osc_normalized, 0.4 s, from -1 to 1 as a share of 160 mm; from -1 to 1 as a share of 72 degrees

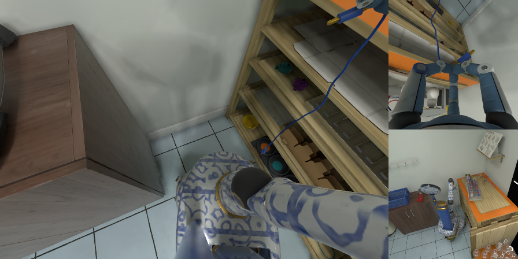R 283 -97 927, 38 -8 -92, 75 62 25, 0, tips 0 -6 134, 5 4 133, -7 5 135. Base. Head 3 63. Camera 3 154 1045, 45 2 -89, 5 -100 0

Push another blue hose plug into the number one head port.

[-0.001, 0.000, 0.144, 0.000, 0.000, 0.000, 1.00, 0.000, 0.000, 0.000, 0.000, 0.000, 0.000, 0.000, 0.000, 0.000, 0.000, 0.000, 0.000, 0.000, 0.000]
